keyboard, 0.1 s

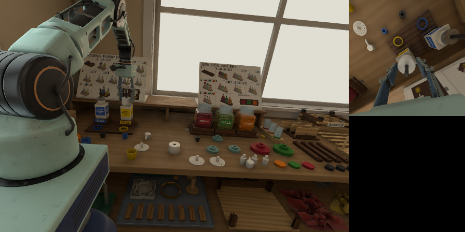R -249 260 931, 1 100 0, -95 1 30, 62. Base. Camera 1289, 3 35 94, 100 -8 0

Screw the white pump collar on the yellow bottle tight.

> f1
